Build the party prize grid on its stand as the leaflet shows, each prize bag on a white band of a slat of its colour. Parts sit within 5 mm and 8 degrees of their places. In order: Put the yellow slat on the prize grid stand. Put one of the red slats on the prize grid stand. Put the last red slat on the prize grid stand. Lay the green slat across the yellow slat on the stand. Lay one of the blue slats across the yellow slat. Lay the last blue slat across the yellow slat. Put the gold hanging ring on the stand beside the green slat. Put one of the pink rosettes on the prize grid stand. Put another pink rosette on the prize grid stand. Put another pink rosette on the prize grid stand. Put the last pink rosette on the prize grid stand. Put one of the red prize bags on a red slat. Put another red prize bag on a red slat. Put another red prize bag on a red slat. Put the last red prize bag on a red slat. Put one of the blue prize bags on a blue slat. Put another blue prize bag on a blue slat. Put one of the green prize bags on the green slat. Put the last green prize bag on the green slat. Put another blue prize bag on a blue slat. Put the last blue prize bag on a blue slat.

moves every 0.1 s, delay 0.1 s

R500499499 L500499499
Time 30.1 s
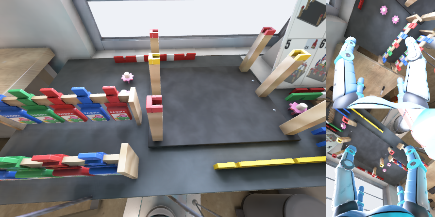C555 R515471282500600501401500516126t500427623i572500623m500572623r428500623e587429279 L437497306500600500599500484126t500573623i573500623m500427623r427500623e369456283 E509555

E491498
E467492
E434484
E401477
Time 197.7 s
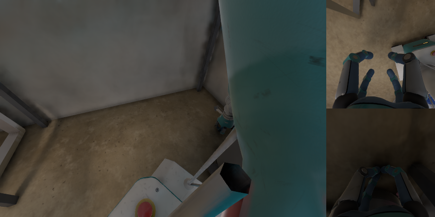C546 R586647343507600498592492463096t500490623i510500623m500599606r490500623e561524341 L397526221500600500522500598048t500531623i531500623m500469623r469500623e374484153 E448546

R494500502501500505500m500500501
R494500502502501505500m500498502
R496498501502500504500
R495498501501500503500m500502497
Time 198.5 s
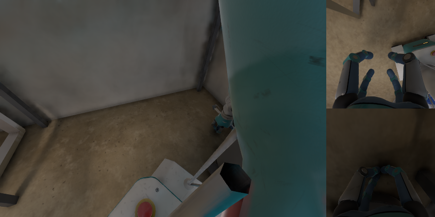C546 R581648345499600501593501462096t500490623i510500623m500599606r490500623e562524340 L397526221500600500522500598048t500531623i531500623m500469623r469500623e374484153 E448546

R495498501500500501500
R494499502
R495499502
R495499502
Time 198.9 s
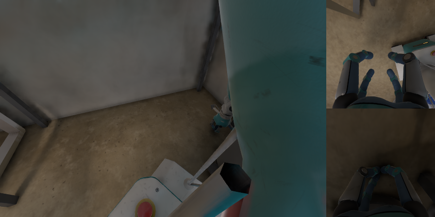C546 R578647346498600501593503462098t500490623i510500623m500601604r490500623e561524341 L397526221500600500522500598048t500531623i531500623m500469623r469500623e374484153 E448546

R494499502
R494499502
R494499502
R495499502
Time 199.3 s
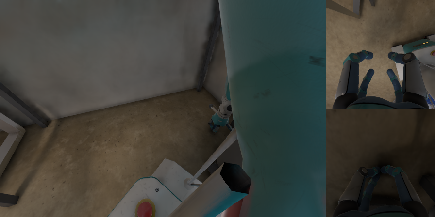C546 R576648347498600501593503462098t500490623i510500623m500601603r490500623e560523342 L397526221500600500522500598048t500531623i531500623m500469623r469500623e374484153 E448546

R495498501
R495498501
R494499502
R494499502
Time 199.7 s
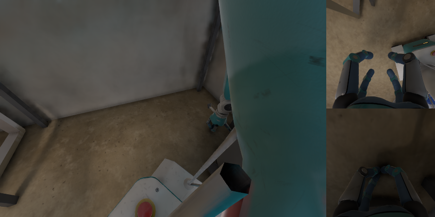C546 R574647347498600501593503462098t500490623i510500623m500601603r490500623e559523343 L397526221500600500522500598048t500531623i531500623m500469623r469500623e374484153 E448546

R495499502
R495499503
R495499502
R495498502
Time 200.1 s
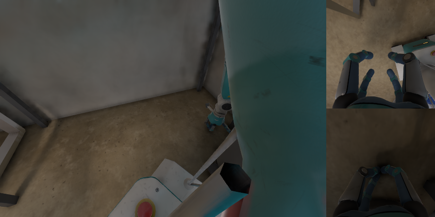C546 R571648349498600501593503462098t500490623i510500623m500601603r490500623e558523343 L397526221500600500522500598048t500531623i531500623m500469623r469500623e374484153 E448546

R495498502
R494499502
R494499501
R494499502
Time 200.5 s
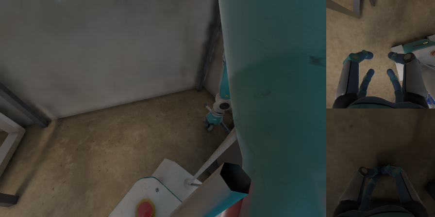C546 R569648349498600501593503462098t500490623i510500623m500601603r490500623e557522344 L397526221500600500522500598048t500531623i531500623m500469623r469500623e374484153 E448546

R495498502
R495498502
R495499502e494501502
R494499502e493501501
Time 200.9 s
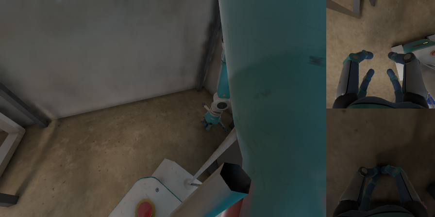C546 R567647350498600501593503462098t500490623i510500623m500601603r490500623e556522345 L397526221500600500522500598048t500531623i531500623m500469623r469500623e374484153 E448546

R494499502
R495498502
R495499501
R495499502
